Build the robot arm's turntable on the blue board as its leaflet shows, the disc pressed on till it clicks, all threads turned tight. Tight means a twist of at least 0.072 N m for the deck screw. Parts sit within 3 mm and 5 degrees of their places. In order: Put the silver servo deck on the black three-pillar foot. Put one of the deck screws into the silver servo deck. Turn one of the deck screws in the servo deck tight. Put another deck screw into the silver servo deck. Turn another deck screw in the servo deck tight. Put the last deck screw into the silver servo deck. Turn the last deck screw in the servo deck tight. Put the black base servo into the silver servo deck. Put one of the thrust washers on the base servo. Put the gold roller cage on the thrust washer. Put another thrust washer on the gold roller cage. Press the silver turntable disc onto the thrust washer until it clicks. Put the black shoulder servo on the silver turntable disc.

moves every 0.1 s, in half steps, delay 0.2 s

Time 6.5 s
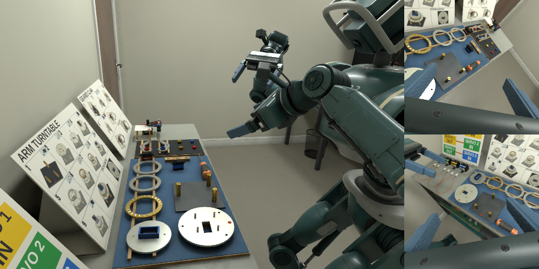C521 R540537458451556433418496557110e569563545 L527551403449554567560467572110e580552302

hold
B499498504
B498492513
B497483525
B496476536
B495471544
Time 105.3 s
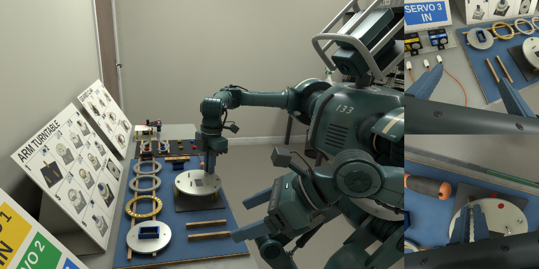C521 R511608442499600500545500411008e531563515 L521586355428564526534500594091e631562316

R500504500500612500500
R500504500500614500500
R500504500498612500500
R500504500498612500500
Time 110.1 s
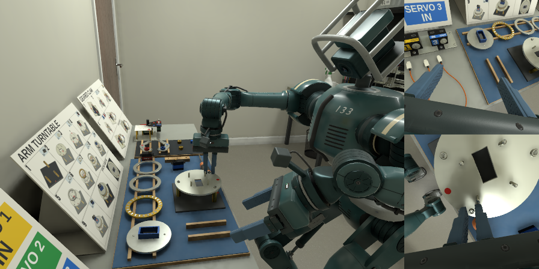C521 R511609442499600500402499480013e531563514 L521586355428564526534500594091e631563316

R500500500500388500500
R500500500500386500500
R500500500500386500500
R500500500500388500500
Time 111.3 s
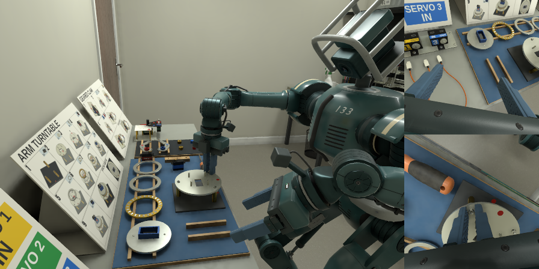C521 R511609442500600500588500452013e531563515 L521586355428564526534500594091e631563316

R500500500500500500487
hold
hold
hold
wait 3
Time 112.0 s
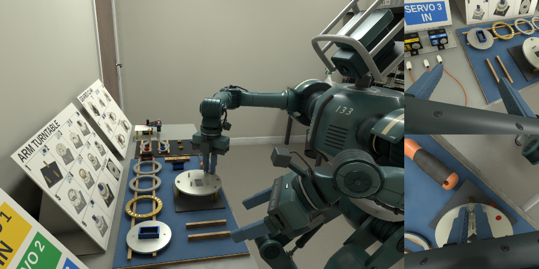C521 R511609442500600500590500456013e531563515 L521586355428564526534500594091e631563316

hold
R500500498500508500500
R500500498500546500500
R500500498500588500500
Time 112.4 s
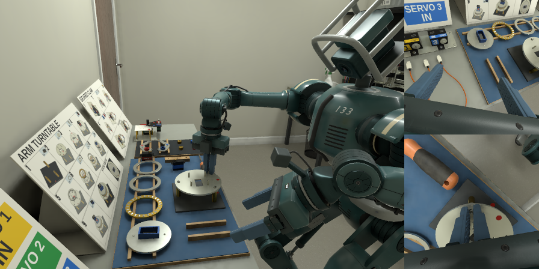C521 R511609442500600500590500456008e531563515 L521586355428564526534500594091e631563316

R500500500500608500500
R500500500500612500500
R500500500498612500500
R500500500500612500500
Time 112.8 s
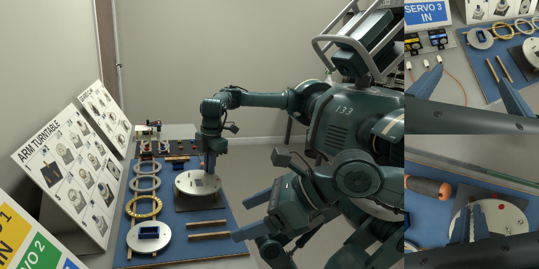C521 R511609442499600500554500416008e531563515 L521586355428564526534500594091e631563316

R500500500500612500500
R500500500500612500500
R500500500500612500500
R500500500500610500500
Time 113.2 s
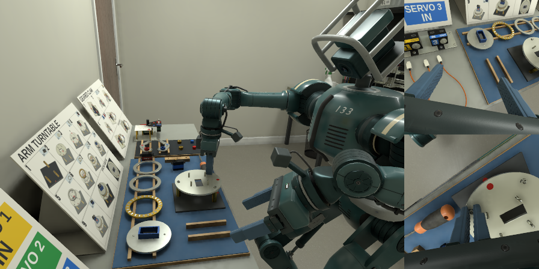C521 R511609442499600500474500404008e531563515 L521586355428564526534500594091e631563316

R500500500500612500500
R500500500500612500500
R500500500500612500500
R500500500500610500500
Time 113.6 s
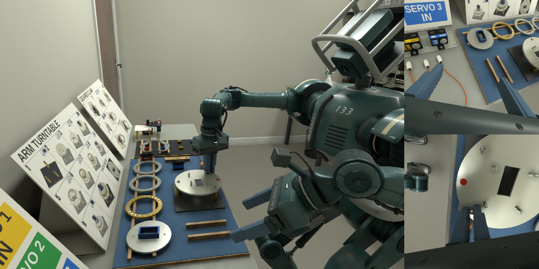C521 R511609441499600500406499465008e531564514 L521586355428564526534500594091e631563316

R500500500500612500500
R500500500500612500500
R500500500500612500500
R502500500500612500500
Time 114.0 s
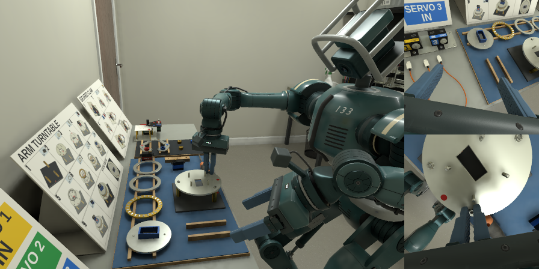C521 R511609441499600500411499545008e531564514 L521586355428564526534500594091e631563316

R502500500500612500500e500496500
R502500500500612500500
R502500500500612500500
R502500500500610500500
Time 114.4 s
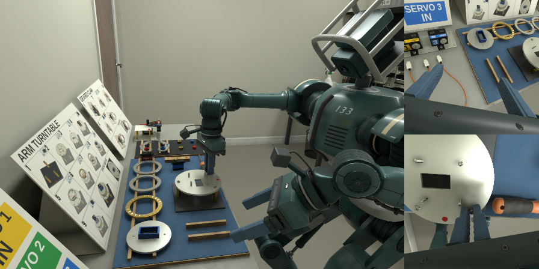C521 R510609441499600500474500597008e531564514 L521586355428564526534500594091e631562316

R502500500500612500500
R502500500499612498500
R502500500499610498500
R500500498500612500500
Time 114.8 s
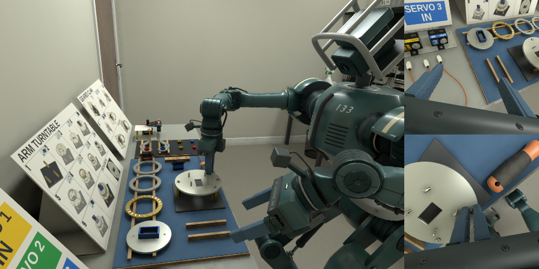C521 R511609442499600500554500584008e531565514 L521586355428564526534500594091e631562316

R500500498500612500500
R500500498500604500510
R500500500500566500505
R500500500
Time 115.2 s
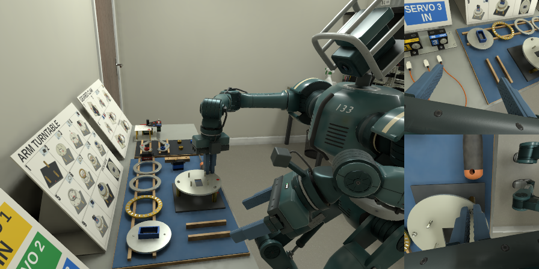C521 R511609442499600500599501517008e531566514 L521586355428564526534500594091e631562316

hold
hold
hold
R500500500500454500500
R500500500500408500500
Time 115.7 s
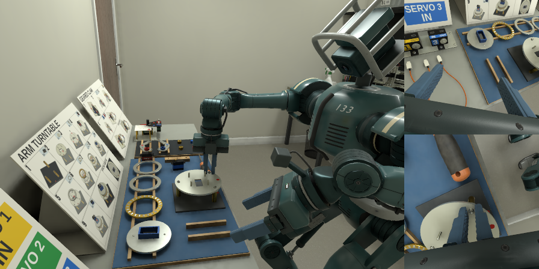C521 R511609441499600500600501498013e531566514 L521586355428564526534500594091e631562316

R500498500500390500500
R500498500500390500500
R500500500500388500500
R500500500500388500500
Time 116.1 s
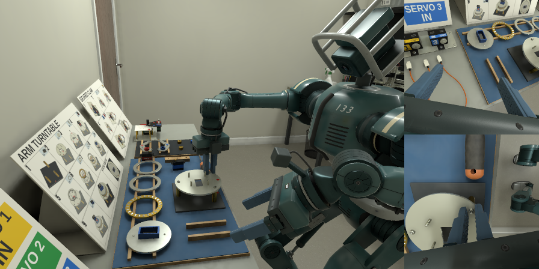C521 R511609441499600500587501549013e531565514 L521586355428564526534500594091e631562316

R500500500500388500500
R500500500500388500500
R500500500500388500500
R500500500500388500500
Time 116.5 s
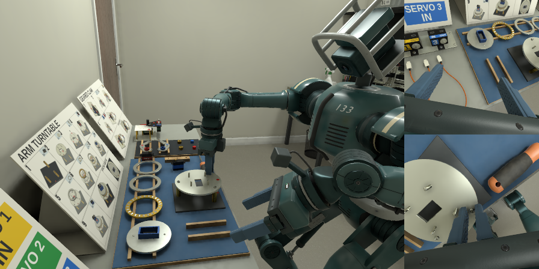C521 R511609442499600500521500598013e531565514 L521586355428564526534500594091e631562316

R500500500500388500500
R500500500500390500500
R500500500500388500500
R500500500500388500500
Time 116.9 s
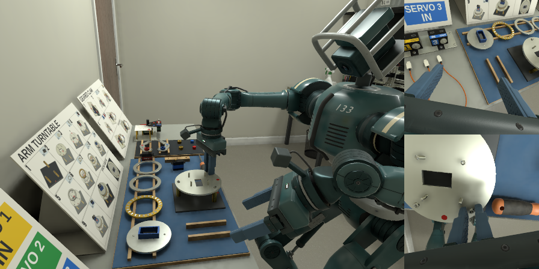C521 R511609442500600500434500575013e531564514 L521586355428564526534500594091e631562316

R500500500500388502500
R500500500500388502500
R500500500500388500500
R500500500500390500500
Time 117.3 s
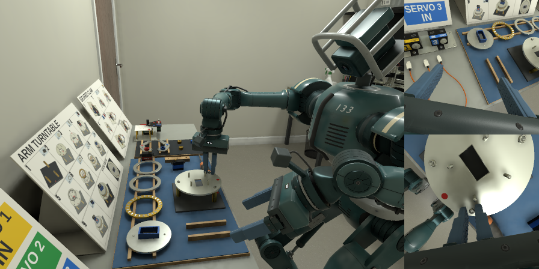C521 R511609442499600500401499511013e531564514 L521586355428564526534500594091e631562316

R500500500500388500500
R500500500500390500500
R498500500500388500500
R500500500500388500500
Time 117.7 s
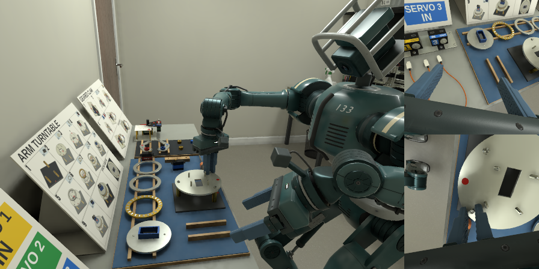C521 R511609442499600500433499426013e531563515 L521586355428564526534500594091e631562316

R500500500500390500500
R500500500502390500500
R500500500502388500500
R500500498500388500500
